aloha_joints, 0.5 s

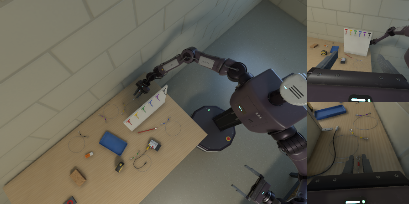R joints 65 63 -123 53 23 19 -79, 609 -542 844, 80 19 -57, 23 -97 0, 22. L joints -26 53 55 128 -65 47 -117, 377 246 1234, 35 -93 -14, -93 -36 4, 110. Torso joints 786. Base. Camera 705 -61 2186, -14 -26 -96, -87 49 -1
[-0.453, 0.926, 0.967, 2.228, -1.139, 0.829, -2.040, 1.00, 1.127, 1.098, -2.143, 0.917, 0.400, 0.327, -1.375, 0.20, 0.786, 0.000, 0.000, 0.000]

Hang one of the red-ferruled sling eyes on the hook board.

[-0.453, 0.926, 0.966, 2.227, -1.139, 0.829, -2.040, 1.00, 1.096, 1.080, -2.132, 0.893, 0.414, 0.317, -1.363, 0.20, 0.786, 0.000, 0.000, 0.000]
